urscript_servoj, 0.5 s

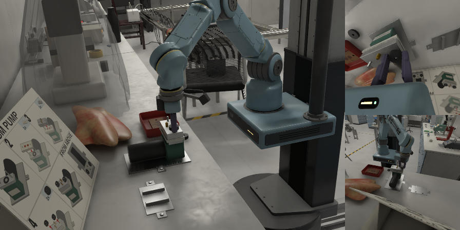R joints -31 42 12 75 -30 76 34, 539 368 122, 0 0 -100, 21 98 0, 28. Torso joints 398. Camera 754 1292 570, -21 -89 -40, -96 26 -8
servoj([-0.5383, 0.7245, 0.2055, 1.3034, -0.5204, 1.3326, 0.5957])
rq_move(156)
set_torso([0.398])

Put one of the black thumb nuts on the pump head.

servoj([-0.6500, 0.7280, -0.0382, 1.2847, -0.3448, 1.3370, 1.5762])
rq_move(255)
set_torso([0.399])
